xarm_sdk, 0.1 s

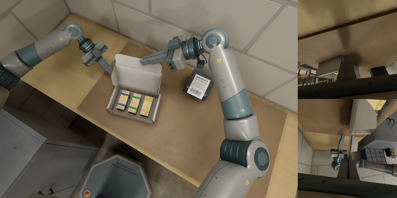R 673 -21 260, -20 83 -52, -97 -11 20, 2. L 656 152 67, -18 -64 -74, 96 -27 0, 0. Base. Camera 354 -175 764, 33 15 -93, 37 -93 -1
right.set_servo_cartesian([672.5, -21.1, 259.8, 159.0, 56.2, -101.3])
right.set_gripper_position(14)
left.set_servo_cartesian([656.3, 151.8, 67.1, -180.0, 42.0, 74.2])
left.set_gripper_position(0)
base.move(0.0, 0.0, 0.0)

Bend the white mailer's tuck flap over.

right.set_servo_cartesian([658.5, -20.2, 252.9, 191.3, 57.1, -74.1])
right.set_gripper_position(0)
left.set_servo_cartesian([656.6, 152.1, 67.1, -180.0, 42.0, 74.2])
